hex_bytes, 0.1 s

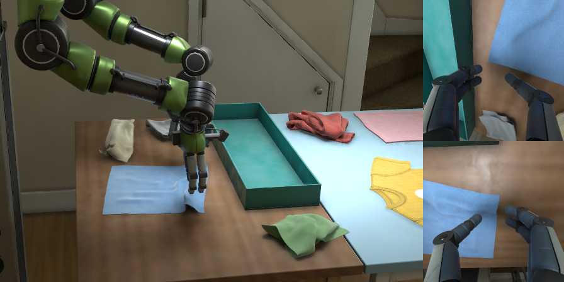R -18 708 1405, 5 100 1, 25 -1 -97, 40, tips 0 -29 145, 12 28 147, -12 28 146. L -19 719 1654, 29 95 5, -94 30 -18, 40, tips 0 29 145, 12 -28 146, -12 -28 147. Base. Camera 788, 1 39 92, 100 -4 0

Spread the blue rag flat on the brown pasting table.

7DE7F97DC7FD80C73AADA8008008008008008008008008007FD81A7C57F6802816AF0800800800800800800800800800800800800
